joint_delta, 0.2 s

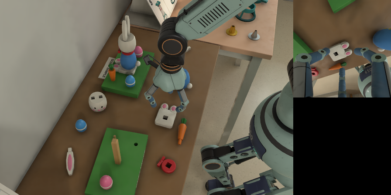R joints 9 4 125 4 41 154, 345 -48 70, 1 2 -100, -97 -24 -1, 71, tips 0 -44 146, 37 22 146, -37 22 146. Torso joints 180. Base. Camera 434 507 807, -3 -61 -79, -100 5 0

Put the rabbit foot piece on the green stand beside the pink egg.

R536510522512473493501t500500500i500500500m499500500 B500500500
